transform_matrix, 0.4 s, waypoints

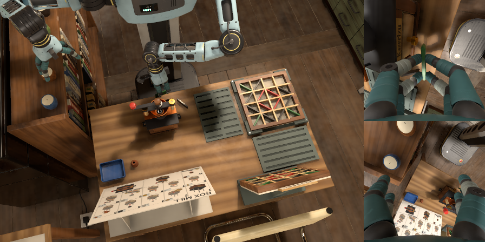R 286 -395 353, 0 0 -100, -50 87 0, 112, tips 19 -66 131, 19 66 131, -19 66 131, -19 -66 131. L 326 -56 58, 30 6 -95, -93 -18 -31, 0, tips 19 7 130, 19 -9 130, -19 -8 130, -19 8 130. Base. Camera 930 -83 1232, -35 6 -93, 22 97 -2
right matrix: -0.868 -0.497 0.000 0.286 -0.497 0.868 0.001 -0.395 0.000 0.001 -1.000 0.353; gripper: 0.112; thumb: 0.019 -0.066 0.131; index: 0.019 0.066 0.131; middle: -0.019 0.066 0.131; ring: -0.019 -0.066 0.131
left matrix: 0.191 -0.934 0.302 0.326 -0.982 -0.183 0.056 -0.056 0.003 -0.307 -0.952 0.058; gripper: 0.000; thumb: 0.019 0.007 0.130; index: 0.019 -0.009 0.130; middle: -0.019 -0.008 0.130; ring: -0.019 0.008 0.130
base: 0.000 0.000 0.000

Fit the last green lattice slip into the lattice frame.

right matrix: -0.868 -0.497 0.000 0.286 -0.497 0.868 0.001 -0.394 0.000 0.001 -1.000 0.353
left matrix: 0.316 -0.921 0.229 0.338 -0.949 -0.303 0.092 0.094 -0.015 -0.246 -0.969 0.074; thumb: 0.019 -0.020 0.112; index: 0.019 0.031 0.096; middle: -0.019 0.033 0.095; ring: -0.019 -0.032 0.096
